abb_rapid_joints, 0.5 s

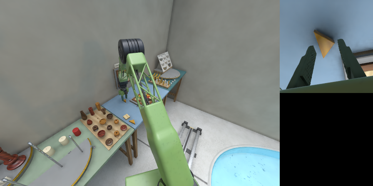R joints -12 46 97 0 37 -30, 887 171 26, 0 0 -100, 66 -75 0, 47. Torso joints 554. Base. Head -12 36. Camera 26 176 721, 79 -17 -58, -21 -98 0
MoveAbsJ [-11.7,46.3,96.7,-0.1,37.1,-29.5], vmax, fine, tool0;
g_MoveTo 46.8;
Set_torso [553.7];
Set_base [0.0,0.0,0.0];
Set_head [-12.2,35.6];

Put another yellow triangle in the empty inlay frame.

MoveAbsJ [-11.7,47.1,97.3,-0.4,35.3,-29.3], vmax, fine, tool0;
g_MoveTo 25.8;
Set_base [0.1,-0.2,0.0];
Set_head [-12.0,35.6];
